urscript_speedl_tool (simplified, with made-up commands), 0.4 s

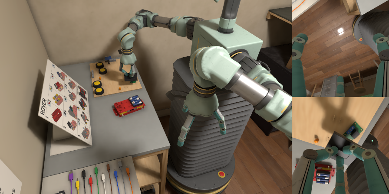R -117 734 1032, 0 100 0, 99 0 11, 13, tips 0 -14 144, 13 7 145, -13 7 145. L 149 512 425, 0 100 0, -29 0 96, 142, tips 0 82 147, 71 -41 147, -71 -41 147. Base. Camera 825, -2 67 74, 100 2 0

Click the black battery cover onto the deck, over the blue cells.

right: speedl(in_tool([-0.179, -0.020, -0.013, 0.01, 0.00, -1.81]), a=5)
right: rq_move(255)
right: set_thumb([0.000, 0.000, 0.000])
right: set_index([0.000, 0.000, 0.000])
right: set_middle([0.000, 0.000, 0.000])
left: speedl(in_tool([0.000, -0.001, 0.000, 0.00, 0.00, 0.00]), a=5)
left: rq_move(0)
left: set_thumb([0.000, 0.000, 0.000])
left: set_index([0.000, 0.000, 0.000])
left: set_middle([0.000, 0.000, 0.000])
set_base([0.000, 0.000, 0.000])
